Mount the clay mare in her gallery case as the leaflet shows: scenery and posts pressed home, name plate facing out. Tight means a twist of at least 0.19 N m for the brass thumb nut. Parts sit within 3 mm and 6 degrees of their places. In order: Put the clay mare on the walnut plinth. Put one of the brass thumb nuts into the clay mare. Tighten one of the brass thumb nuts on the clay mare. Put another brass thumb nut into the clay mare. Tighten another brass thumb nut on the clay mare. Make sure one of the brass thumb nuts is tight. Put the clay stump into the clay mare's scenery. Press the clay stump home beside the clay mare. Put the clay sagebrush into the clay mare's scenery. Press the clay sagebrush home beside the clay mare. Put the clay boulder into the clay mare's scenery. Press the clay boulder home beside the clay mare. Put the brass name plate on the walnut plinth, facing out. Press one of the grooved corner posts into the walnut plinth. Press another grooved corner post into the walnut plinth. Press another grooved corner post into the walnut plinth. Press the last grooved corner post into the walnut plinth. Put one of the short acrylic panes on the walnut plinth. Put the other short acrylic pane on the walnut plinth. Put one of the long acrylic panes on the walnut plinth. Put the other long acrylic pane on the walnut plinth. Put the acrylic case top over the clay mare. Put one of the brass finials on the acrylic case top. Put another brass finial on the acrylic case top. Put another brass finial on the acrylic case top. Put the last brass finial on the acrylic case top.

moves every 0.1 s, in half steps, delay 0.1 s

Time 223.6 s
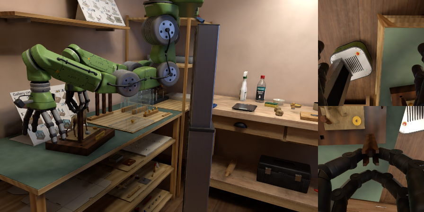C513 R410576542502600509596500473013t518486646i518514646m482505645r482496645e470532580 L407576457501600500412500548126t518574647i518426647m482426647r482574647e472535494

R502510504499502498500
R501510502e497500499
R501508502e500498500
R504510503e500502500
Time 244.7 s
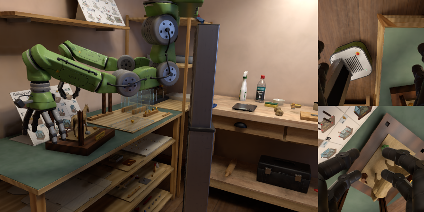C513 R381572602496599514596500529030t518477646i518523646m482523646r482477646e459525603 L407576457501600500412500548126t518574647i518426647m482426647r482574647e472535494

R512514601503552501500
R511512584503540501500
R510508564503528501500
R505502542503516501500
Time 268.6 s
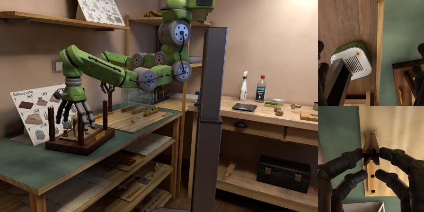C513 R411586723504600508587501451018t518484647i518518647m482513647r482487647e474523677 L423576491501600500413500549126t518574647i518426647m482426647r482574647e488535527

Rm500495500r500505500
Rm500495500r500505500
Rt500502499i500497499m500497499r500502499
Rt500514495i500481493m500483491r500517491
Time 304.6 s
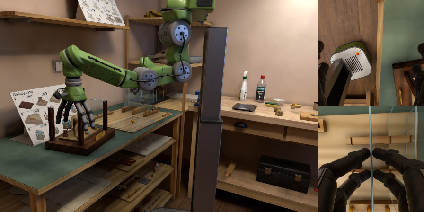C513 R455590750466593516548503587001t518493647i518509647m482509647r482493648e513544674 L423576491501600500413500549126t518574647i518426647m482426647r482574647e488534527

Rt500510495i500487494m500486493r500515493
Rt500518490i500476486m500474486r500525485
Rt500522487i500469480m500468480r500532479
R502498499
Rr500530480
R500496496
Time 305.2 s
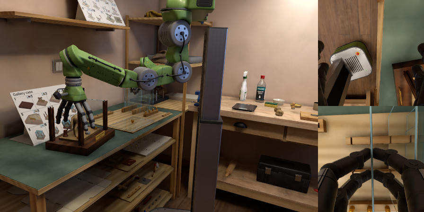C513 R455590750466593516548503587000t518495646i518508646m482508646r482495646e513544674 L423576491501600500413500549126t518574647i518426647m482426647r482574647e488534527

hold
hold
hold
R502480499
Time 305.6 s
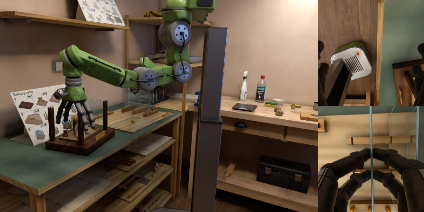C513 R455590750466593516548503587000t518495646i518508646m482508646r482495646e513544673 L423576491501600500413500549126t518574647i518426647m482426647r482574647e488534527

R502462499
R502450499
R502450495
R495456480
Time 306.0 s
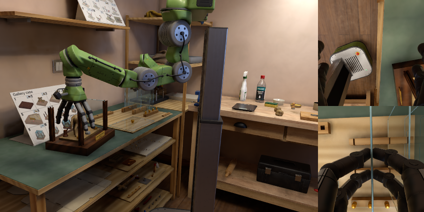C513 R455582750466593516549503587000t518495646i518508646m482508646r482495646e512543674 L423576491501600500413500549126t518574647i518426647m482426647r482574647e488534527

R482466460
R470466435500498500500
R461458417e495506462 Le498498501
R458454407500496500500
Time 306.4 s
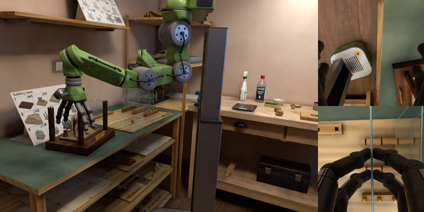C513 R451575740466593516548502588000t518495646i518508646m482508646r482495646e512541670 L423576491501600500413500549126t518574647i518426647m482426647r482574647e488534527

R459452404499496498500
R458454402
R456454403499496498500
R457456405
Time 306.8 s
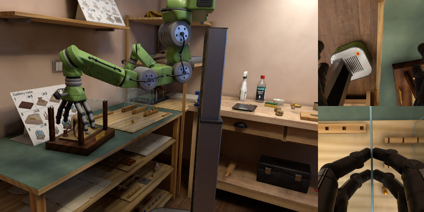C513 R442565720467593516546501589000t518495646i518508646m482508646r482495646e512541662 L423576491501600500413500549126t518574647i518426647m482426647r482574647e488534527

R458456402499496498500
R458456402499496498500
R460456402499496498500
R459458400500494500500
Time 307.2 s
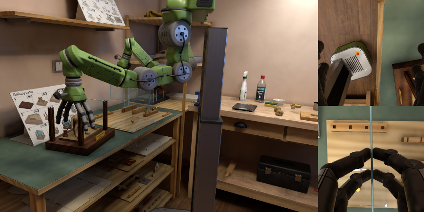C513 R433556700467593516544500590000t518495646i518508646m482508646r482495646e510538656 L423576491501600500413500549126t518574647i518426647m482426647r482574647e488534527

R461460399
R462460401500496500500
R464460402499496498500
R463462400499494498500
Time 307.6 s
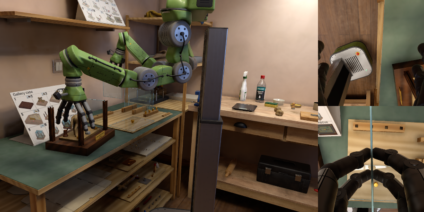C513 R425548679467593516541499591000t518495646i518508646m482508646r482495646e507534650 L423576491501600500413500549126t518574647i518426647m482426647r482574647e488534527

R464464397500494500500
R466466396501494502500
R469468397
R471470396498496501500
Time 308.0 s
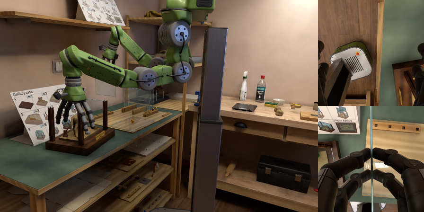C513 R417541657467593515538498592000t518495646i518508646m482508646r482495646e501528645 L423576491501600500413500549126t518574647i518426647m482426647r482574647e488534527

R470470394498494501500
R470474394498494501500
R472478395499494503500
R474480394499494503500
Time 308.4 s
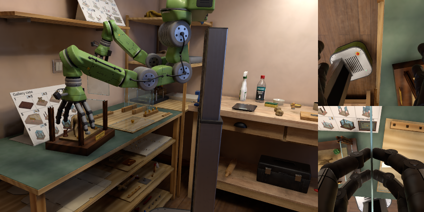C513 R411536634467593514535498594000t518495646i518508646m482508646r482495646e495523637 L423576491501600500413500549126t518574647i518426647m482426647r482574647e488534527

R473482393499494503500
R473486393
R475490392496496502500
R475492392496494502500
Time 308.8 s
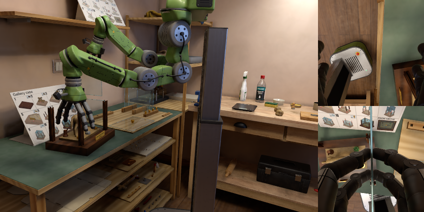C513 R405533611466593514532498595000t518495646i518508646m482508646r482495646e488518627 L423576491501600500413500549126t518574647i518426647m482426647r482574647e488534527

R475494392
R475498392499496503500
R475500392496496502500
R476502394496494502500
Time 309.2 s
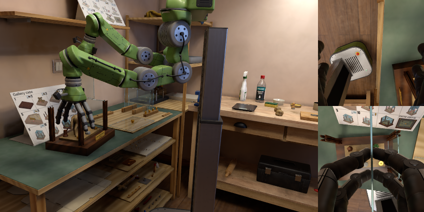C513 R400532588465593512530499595000t518495646i518508646m482508646r482495646e480514615 L423576491500600500413500549126t518574647i518426647m482426647r482574647e488534527

R476504394
R477508395
R477508400
R481508418
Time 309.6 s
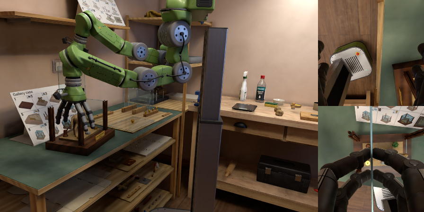C513 R395534565466593511528499596000t518495646i518508646m482508646r482495646e474508602 L423576491500600500413500549126t518574647i518426647m482426647r482574647e488534527

R486506436497498504500
R490506458
R495504476
R499502494
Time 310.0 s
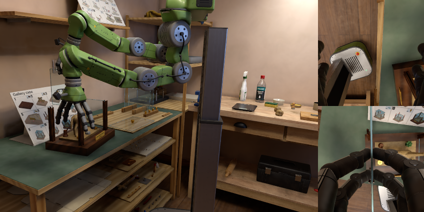C513 R392535552465593511527499596000t518495646i518508646m482508646r482495646e471502593 L423576490500600500413500549126t518574647i518426647m482426647r482574647e488534527

hold
hold
R502498504
hold
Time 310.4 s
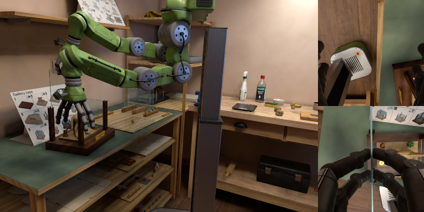C513 R391536551464593510527500596000t518495646i518508646m482508646r482495646e470502592 L423576491501600500413500549126t518574647i518426647m482426647r482574647e488534527

R500500504498498496500
R499502507497496495500
R500506509497496495500
R502508508496498497500
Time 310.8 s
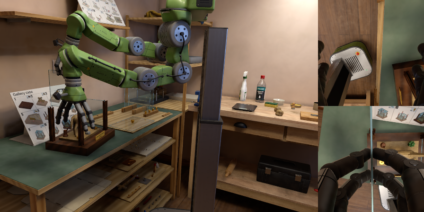C513 R391536551466594508525500597000t518495646i518508646m482508646r482495646e469501593 L423576491501600500413500549126t518574647i518426647m482426647r482574647e488534527

R503510505
R504508503499500498500
R503508501
R503508501
